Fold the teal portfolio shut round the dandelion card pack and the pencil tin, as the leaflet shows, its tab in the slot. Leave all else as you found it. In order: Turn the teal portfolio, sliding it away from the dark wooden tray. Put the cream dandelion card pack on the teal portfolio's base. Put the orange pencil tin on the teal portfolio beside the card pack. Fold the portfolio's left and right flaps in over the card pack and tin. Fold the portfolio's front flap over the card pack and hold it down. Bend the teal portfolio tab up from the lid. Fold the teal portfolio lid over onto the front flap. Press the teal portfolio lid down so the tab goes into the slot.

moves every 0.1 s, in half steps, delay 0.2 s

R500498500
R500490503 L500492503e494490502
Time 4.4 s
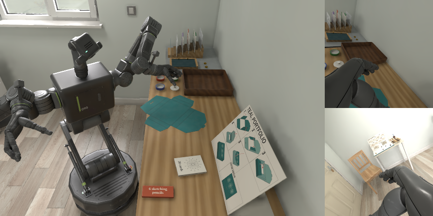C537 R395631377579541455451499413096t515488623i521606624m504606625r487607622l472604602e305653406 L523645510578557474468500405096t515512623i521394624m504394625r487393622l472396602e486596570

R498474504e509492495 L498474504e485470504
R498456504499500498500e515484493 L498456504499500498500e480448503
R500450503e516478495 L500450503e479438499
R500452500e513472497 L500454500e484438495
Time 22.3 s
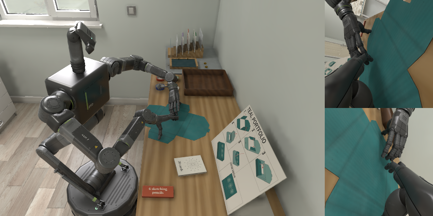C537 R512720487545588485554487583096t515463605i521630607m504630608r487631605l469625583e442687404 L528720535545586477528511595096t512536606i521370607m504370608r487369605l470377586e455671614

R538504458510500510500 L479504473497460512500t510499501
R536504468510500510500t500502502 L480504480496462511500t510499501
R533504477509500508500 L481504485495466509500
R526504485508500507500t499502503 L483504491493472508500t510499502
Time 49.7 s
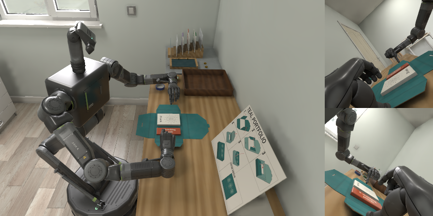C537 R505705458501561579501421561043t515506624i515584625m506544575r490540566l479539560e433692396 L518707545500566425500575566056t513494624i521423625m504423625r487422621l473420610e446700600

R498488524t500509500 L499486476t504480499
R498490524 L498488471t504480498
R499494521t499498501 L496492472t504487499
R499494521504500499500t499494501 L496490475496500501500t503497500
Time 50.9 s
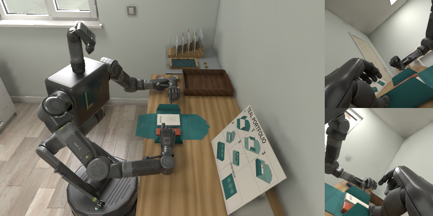C537 R505701465500546589500411546029t516520624i515584625m506544575r490540566l479539560e433697403 L518704538500551414500586551043t516482624i521423625m504423625r487422621l473420610e446706593

R499516498487500500500t497475500 Lt499502500
Rt497471499
Rt497468499 L500500497
Rt498466498 Lt500499500
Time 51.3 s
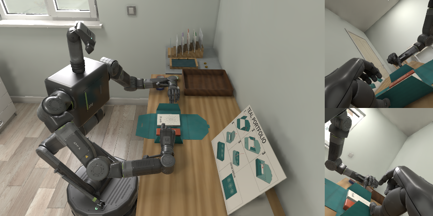C537 R505702465500550586499414550026t516523623i515584625m506544575r490540566l479539560e433696402 L518705538500557418500582557048t515486625i521423625m504423625r487422621l473420610e446705595

Rt498466498
Rt498465497 Lt500498500
R499518498497502502500t498465496 Lt500498500
Rt499467496 L502498496t500497500
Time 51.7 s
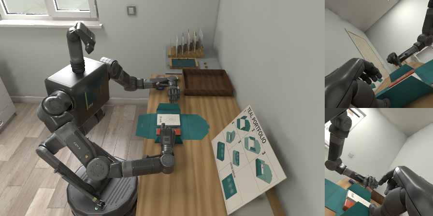C537 R505701465500550586499414550029t516520623i515584625m506544575r490540566l479539560e434696402 L517706538500557418500582557048t515486625i521423625m504423625r487422621l473420610e446705595

Rt499467497
Rt501472498
Rt501475498 L502500496t499498499
Rt501477498
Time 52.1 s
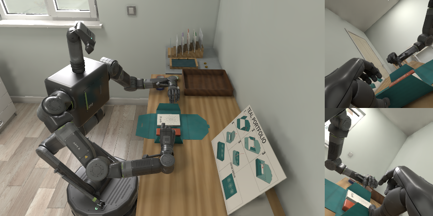C537 R505701465501551586500414551031t516518623i515584625m506544575r490540566l479539560e433696401 L518706538500557418500582557046t515484625i521423625m504423625r487422621l473420610e446705595

hold
Rt501478499
R496508501t501477500
R494494502498502501500t501477500e494498489
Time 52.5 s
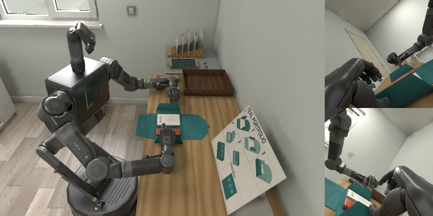C537 R505702465501551586500414551030t516519621i515584625m506544575r490540566l479539560e433696401 L518706538500557418500582557045t515483624i521423625m504423625r487422621l473420610e446705594

R496484501t502479500
R496482501t502481499
R495484491498500501500t502487499 Lt499500501
R496490475496500501500t502489499
